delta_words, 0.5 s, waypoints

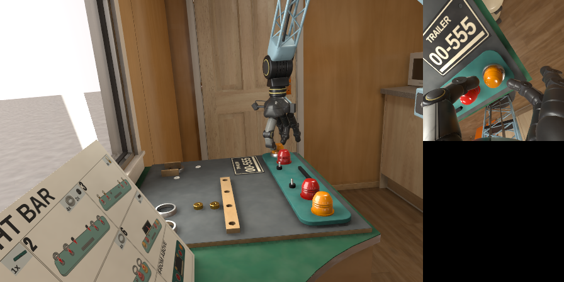R 220 312 1043, -1 100 0, 64 1 77, 55, tips 0 -41 166, 30 103 172, 0 37 167, -30 103 172. Base. Camera 381, -2 26 97, 100 9 0

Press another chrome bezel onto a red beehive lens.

R left 101 up 29 near 12 cw 13 open 1t500500499i500520487m500502500r500521485 B500500500
